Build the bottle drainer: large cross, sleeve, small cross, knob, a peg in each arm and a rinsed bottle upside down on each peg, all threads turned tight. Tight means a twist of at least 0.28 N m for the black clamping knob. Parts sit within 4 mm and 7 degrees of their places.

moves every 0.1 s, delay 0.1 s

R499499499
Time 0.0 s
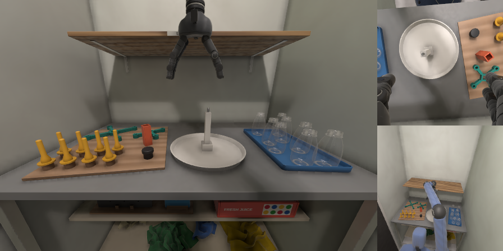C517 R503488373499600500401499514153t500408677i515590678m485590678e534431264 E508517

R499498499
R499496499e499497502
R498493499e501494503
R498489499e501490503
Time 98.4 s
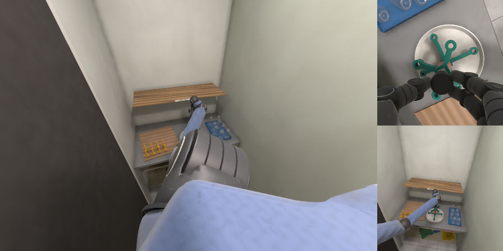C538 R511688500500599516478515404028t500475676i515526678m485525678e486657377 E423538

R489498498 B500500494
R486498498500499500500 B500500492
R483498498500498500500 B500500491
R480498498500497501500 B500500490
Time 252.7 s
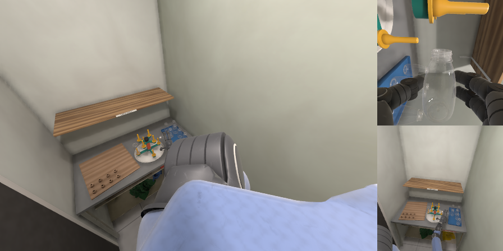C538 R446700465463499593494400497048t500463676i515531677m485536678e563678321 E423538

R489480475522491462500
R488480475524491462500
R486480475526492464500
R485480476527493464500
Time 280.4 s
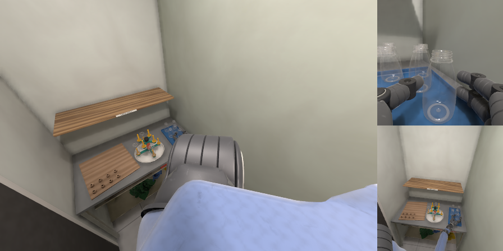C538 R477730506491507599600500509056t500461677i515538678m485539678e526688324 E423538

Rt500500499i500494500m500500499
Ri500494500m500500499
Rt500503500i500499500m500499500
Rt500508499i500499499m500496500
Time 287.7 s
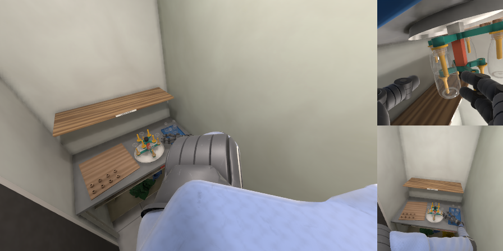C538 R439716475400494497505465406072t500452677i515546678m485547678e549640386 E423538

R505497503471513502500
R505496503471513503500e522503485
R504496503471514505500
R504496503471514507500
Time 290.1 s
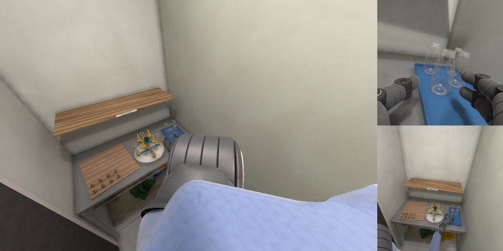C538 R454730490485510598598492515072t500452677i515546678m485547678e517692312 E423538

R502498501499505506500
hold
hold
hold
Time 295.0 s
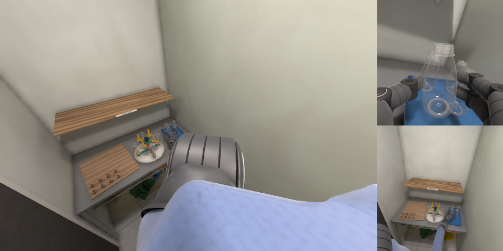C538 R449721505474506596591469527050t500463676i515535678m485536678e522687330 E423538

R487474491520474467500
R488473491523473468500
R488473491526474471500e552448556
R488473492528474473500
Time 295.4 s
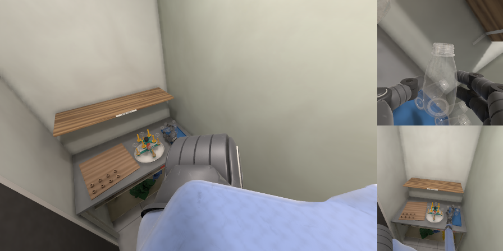C538 R441710502441499581551422537050t500463676i515535678m485536678e551673346 E423538

R489473492531475476500
R489473492534475479500
R488474492536476483500
R487474491538477486500
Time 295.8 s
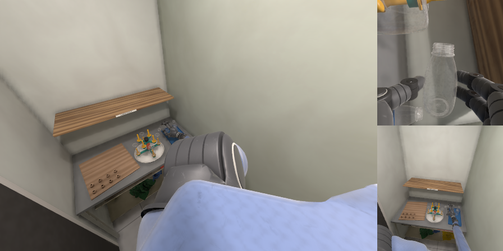C538 R434697497412492548508400497050t500463676i515535678m485536678e564645374 E423538

R488476490540478489500
R487476489541479493500
R487477488542480496500
R486478486542481499500
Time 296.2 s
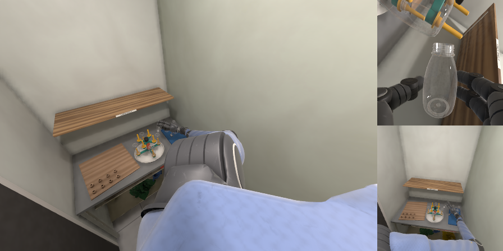C538 R428689492402486515503415447050t500463676i515535678m485536678e558635386 E423538

R486479484542482501500
R486481482543482504500
R487484478542483506500
R488487477538485507500
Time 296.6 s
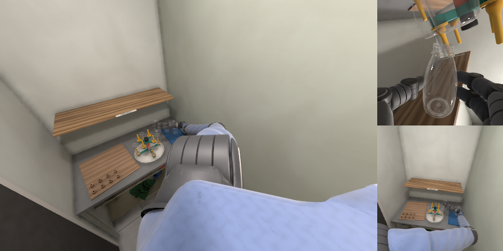C538 R422682483403486480524463410050t500463676i515535678m485536678e542628397 E423538

R492489483527489506500
R495490490518492505500
R498493495509496502500
hold
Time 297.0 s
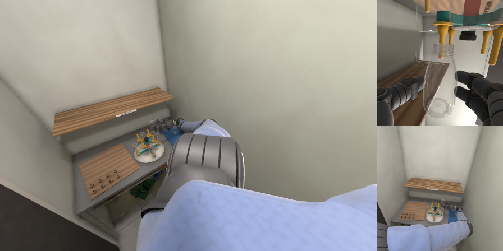C538 R418679477408489461539500408050t500463676i515535678m485536678e531625402 E423538

hold
hold
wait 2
R502497497
hold
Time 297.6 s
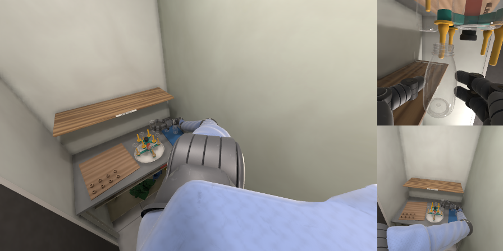C538 R418679477409490461539500408050t500463676i515535678m485536678e530624402 E423538

hold
hold
R500490497
R497481496
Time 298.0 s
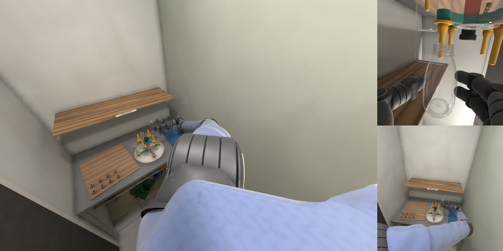C538 R418679477408490461539500408050t500463676i515535678m485536678e531624402 E423538

R493472494501500500500
R488469492
R480478489
R476494487
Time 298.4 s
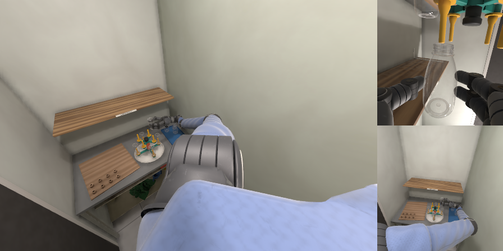C538 R413668475408490461539501408050t500463676i515535678m485536678e536615406 E423538

R482512490
R492527495
R499533497
R501531497501500500500
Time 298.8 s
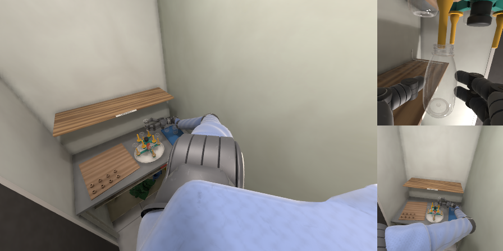C538 R407674472409490461539501408050t500463676i515535678m485536678e531619405 E423538

R501522498
R501514498
R501508498
R502506498
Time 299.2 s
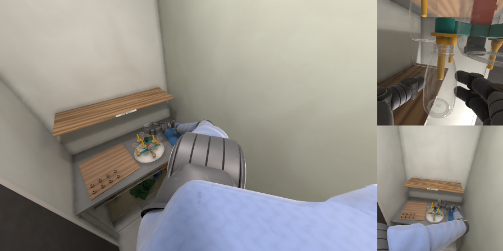C538 R407686472409490461539501408050t500463676i515535678m485536678e523628401 E423538

hold
R501499498
hold
hold
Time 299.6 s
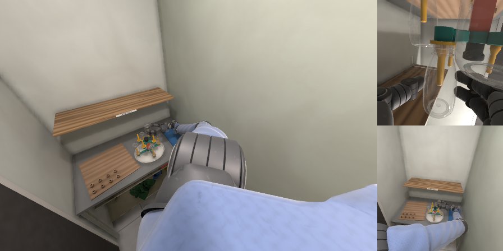C538 R407687472409490461539501408050t500463676i515535678m485536678e522629401 E423538

R502497498t500507499i500495499m500495499
R502496498t500502500i500498500m500498500
Rt500499500i500501500m500501500
R501496498t500498500i500502500m500502500
R501496498t500497500i500504500m500504500
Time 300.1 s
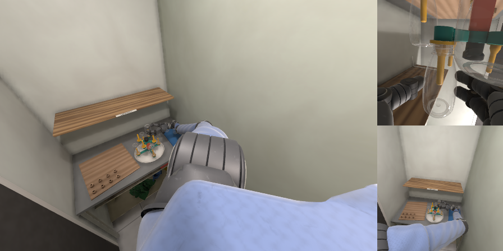C538 R407687472409490461539501408052t500462677i515535678m485537678e523628401 E423538

Rt500496500i500504500m500504500
R503497499t500492500i500509500m500508500
R506498501t500493500e486510496
R512499503e487510496
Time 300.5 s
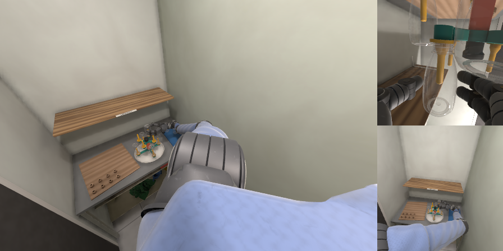C538 R407687472409490461539501408065t500455677i515543678m485543678e523629401 E423538

R518499506499501500500
R528501510493504498500t500499500
R534506512486507495500
R530509510479511493500e524509490
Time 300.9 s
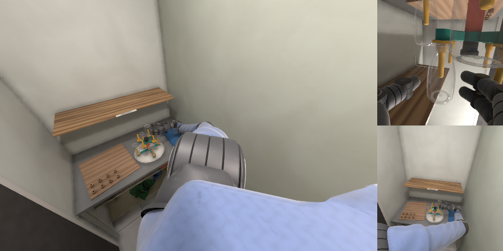C538 R415688475407490464537496407071t500453677i515546678m485546678e526629400 E423538

R520510506475514492500e526505491
R515510504473515493500e529502491
R514510505472515495500
R514511505471516497500
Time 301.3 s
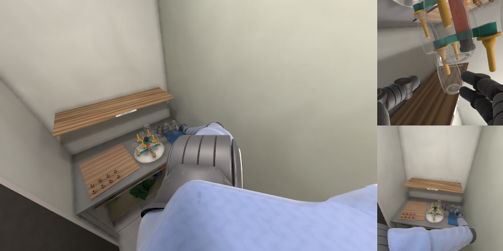C538 R424693480401492485517459410071t500452677i515546678m485546678e541628397 E423538

R514511505472516498500
R514511504472516500500
R513511505472516502500
R513511505473516503500
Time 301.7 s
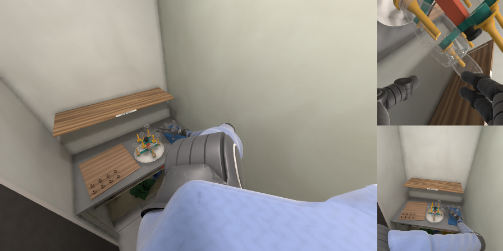C538 R431699484401494516495421439071t500452677i515546678m485546678e559628390 E423538

R513511505472517504500
R513510505473517507500
R513510505474517510500
R512511505475517511500
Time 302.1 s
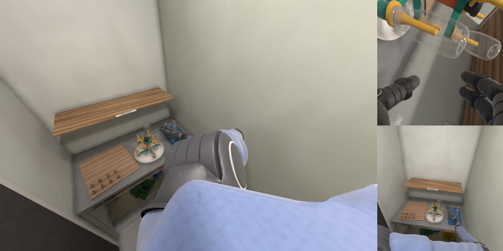C538 R436704488408498538492404474071t500452677i515546678m485546678e566632384 E423538

R511511505475518511500
R511511505477518513500
R511510505479518516500
R511511506479518517500
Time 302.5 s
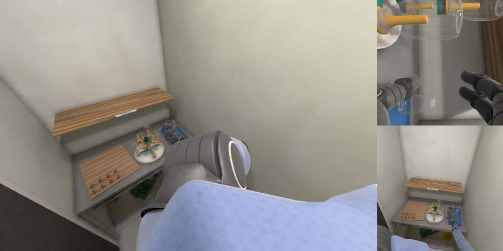C538 R442710492421501561508401512071t500452677i515546678m485546678e570644370 E423538

R511510506480518517500
R511511507481519519500
R510511507483519521500
R510510506485519521500e466536469
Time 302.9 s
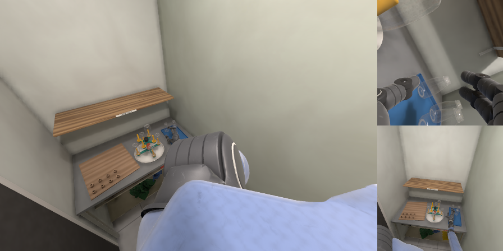C538 R448716496440504580541416534071t500452677i515546678m485546678e565661354 E423538

R510510507486520522500e464530476
R510510508488520523500e458529478
R510510508490520524500e451529476
R511510508491520524500
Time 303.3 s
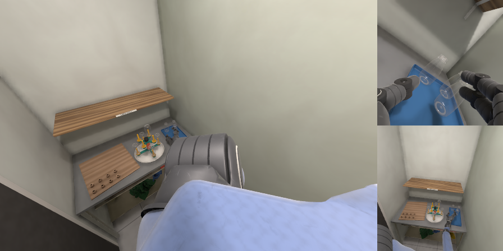C538 R454722500467507594579448531071t500452677i515546678m485546678e546678339 E423538

R511510508493520524500
R510510508495520524500
R510509508497520523500
R508506506498516519500
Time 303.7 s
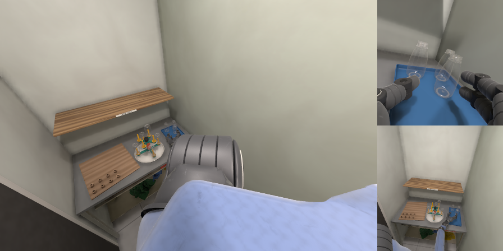C538 R460728503489509599597479512071t500452677i515546678m485546678e528685332 E423538

R505503503499511512500
R503500501499506506500
hold
hold
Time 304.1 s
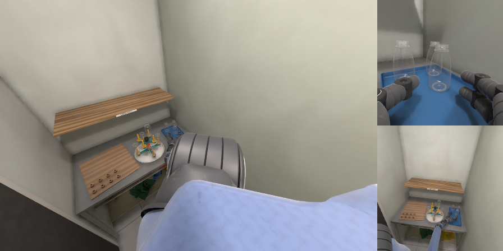C538 R463731505504511599600500496071t500452677i515546678m485546678e513688329 E423538

hold
hold
hold
R500497500
R501497501
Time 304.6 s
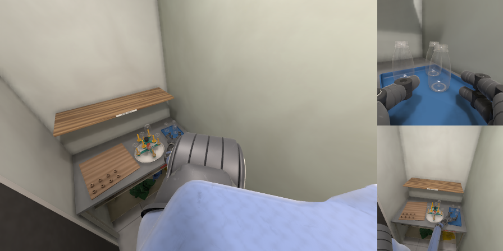C538 R462731505505511599600500495071t500452677i515546678m485546678e512688330 E423538

hold
hold
hold
R501499509
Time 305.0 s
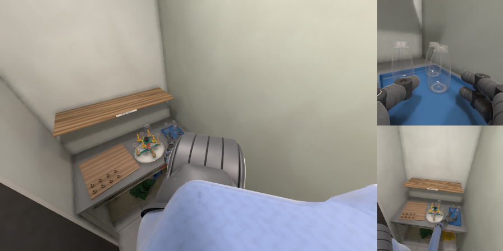C538 R463730506505511599600500495071t500452677i515546678m485546678e512688330 E423538

R501500520
R502501529e487487532
R503504531500500500500e487485535
R502501528e486487530
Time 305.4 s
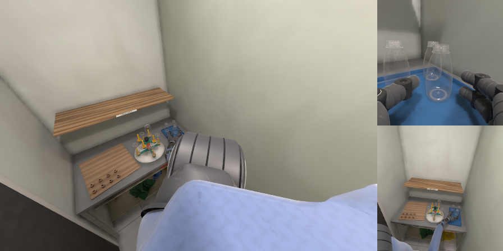C538 R463732517505510599600500495071t500452677i515546678m485546678e507683341 E423538

R502500519e488490522
R501497508e493493513
Re496496506
R501498498
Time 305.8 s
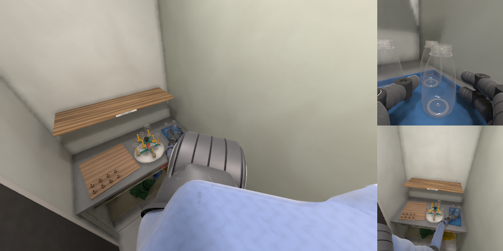C538 R463732523505510599600500495071t500452677i515546678m485546678e505681346 E423538

R501498499
hold
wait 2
R500499498
hold
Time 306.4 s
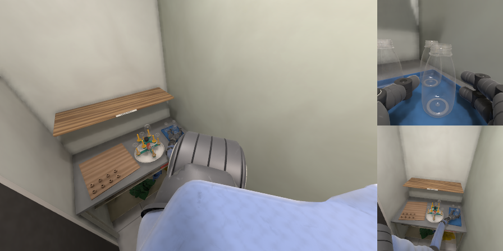C538 R463732523505510599600500495071t500452677i515546678m485546678e505681346 E423538

hold
hold
Rt500505500i500495500m500495500
R501497500
Rt500505500i500495500m500495500
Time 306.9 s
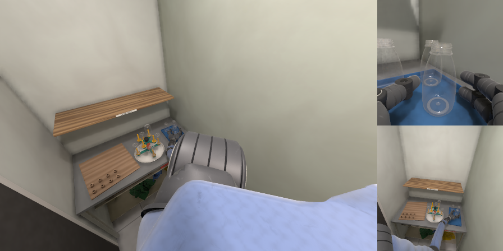C538 R463733523505510599600500495065t500456677i515543678m485543678e505681346 E423538

Rt500505500i500495500m500495500
Rt500505500i500495500m500495500
Rt500505500i500495500m500495500
Rt500505500i500495500m500495500
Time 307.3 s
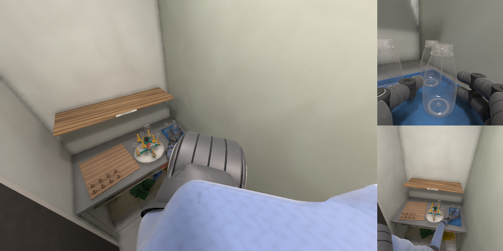C538 R463732523505510599600500495055t500460677i515538678m485538678e505681346 E423538

Rt500501500i500495500m500500501
Rt500499500i500495500m500501500
Rt500503499i500499499m500497499
Rt500508499i500497499m500495499
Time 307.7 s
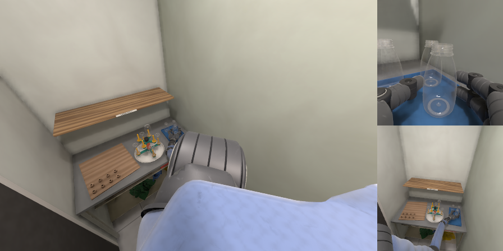C538 R463733523505510599600500495053t500461677i515534678m485537678e505681346 E423538

Rt500511498i500495499m500493499
Rt500510498i500494499m500493499
Ri500493499m500492499
Rt500509498
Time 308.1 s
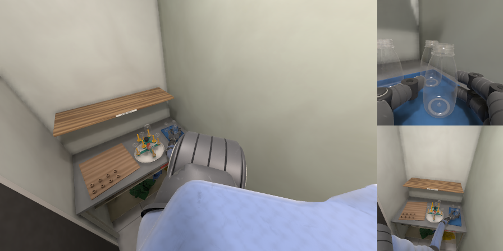C538 R463732523505510599600500495049t500464676i515534678m485537678e505681346 E423538

hold
R501497499
R499489497500500499500
R498480492500500495500
R500476477498501482500
R503477462496502469500
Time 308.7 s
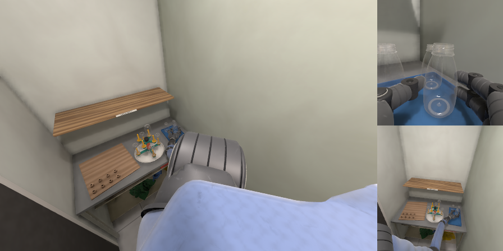C538 R463729521505511599600496495049t500464676i515534678m485536678e507682344 E423538

R507477452495502462500
R509475447494501459500e539501488
R503470449495501460500e533498495
R493464453496500462500
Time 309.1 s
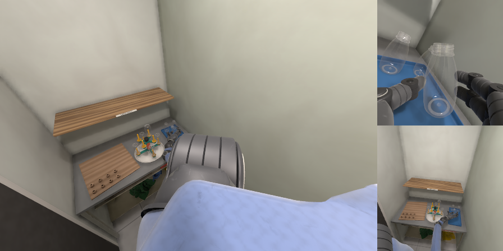C538 R465719502514514598584445496049t500464676i515534678m485536678e523684336 E423538

R485460456497501465500
R480456460498501468500
R476455464499501472500
R473455467500502475500e474505497
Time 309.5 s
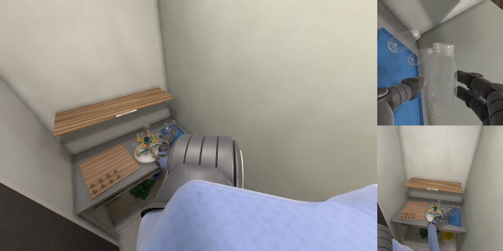C538 R459702483520512597544410502049t500464676i515534678m485536678e529684335 E423538

R470455470500503477500e453514477
R466455472500503479500e435520459
R462455473501504481500e423517452
R461457475501505482500e424508462
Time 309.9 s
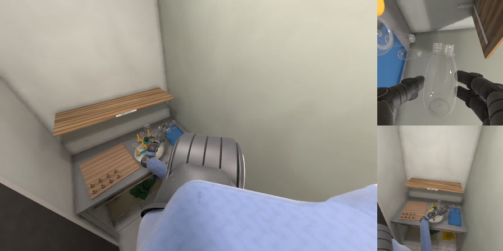C538 R444681468526505596506400504049t500464676i515534678m485536678e503691320 E423538

R458460478501505483500e429499478
R456462480501506484500e422494475
R457468482500507486500e422489477
R456472483499507488500e433484491
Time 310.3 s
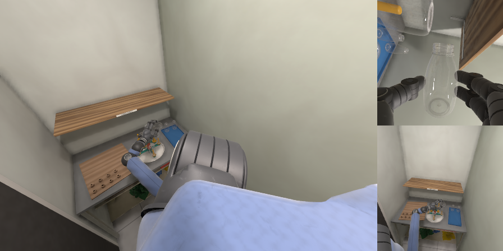C538 R425665459534499594481402505049t500464676i515534678m485536678e471689309 E423538

R454475485498508488500e439479505
R448476485497510486500e433472510
R451483487495511486500e433468511
R457490489493510488500e436465508
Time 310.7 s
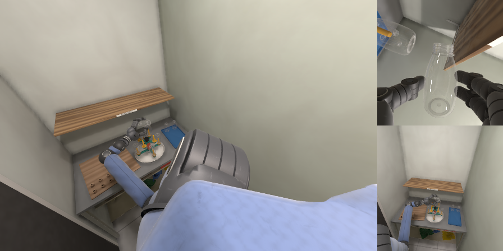C538 R407656454543495590465407511049t500464676i515534678m485536678e452682310 E423538

R462494491493510489500e436462499
R468497493492509489500e436459492
R473503494491508489500e442458492
R477507495490508488500e446456496
